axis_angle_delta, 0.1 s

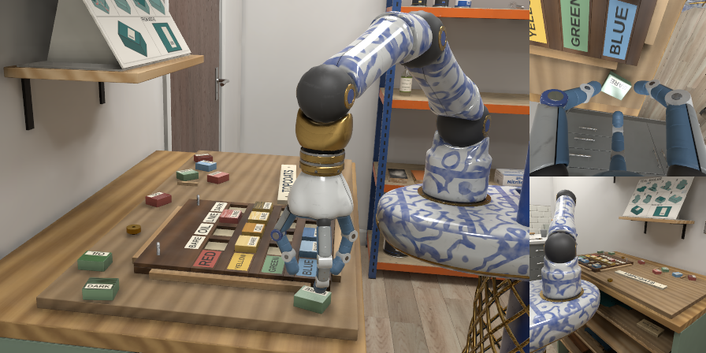R 350 528 72, -1 -1 -100, -95 32 0, 53, tips 0 -35 146, 30 17 146, -30 18 146. Base. Camera 334 1241 418, 12 -95 -28, -99 -14 3

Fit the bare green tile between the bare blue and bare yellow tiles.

position: 0.3 0.1 -1.5; rotation: 0.30 0.64 -0.71 0.7; gripper: 5.3; thumb: 0.0 0.0 0.0; index: 0.0 0.0 0.0; middle: 0.0 0.0 0.0
